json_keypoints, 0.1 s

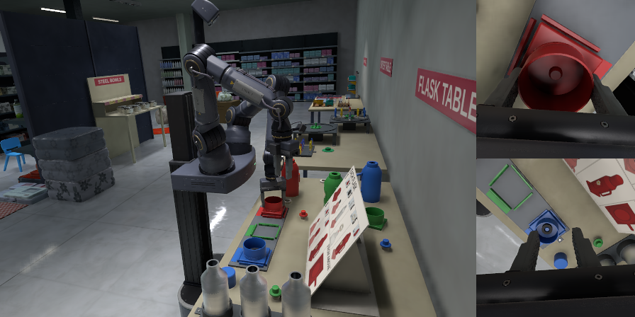R 394 -368 308, 1 0 -100, 82 -57 0, 41. L 297 -91 53, -1 0 -100, -92 -40 1, 81. Base. Camera 572 -1365 690, -30 90 -30, 95 30 -6
{"right": {"points": [393.5, -368.2, 427.7, 369.3, -350.4, 307.6, 419.2, -385.3, 307.9]}, "left": {"points": [298.1, -91.0, 172.9, 250.4, -111.2, 53.4, 342.7, -70.6, 52.3]}, "base": [0.0, 0.0, 0.000]}

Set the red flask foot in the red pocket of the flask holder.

{"right": {"points": [393.8, -368.0, 427.5, 369.5, -350.3, 307.4, 419.5, -385.2, 307.6]}, "left": {"points": [297.2, -91.2, 166.3, 253.0, -110.3, 46.6, 339.8, -71.9, 46.1]}, "base": [0.0, 0.2, 0.000]}
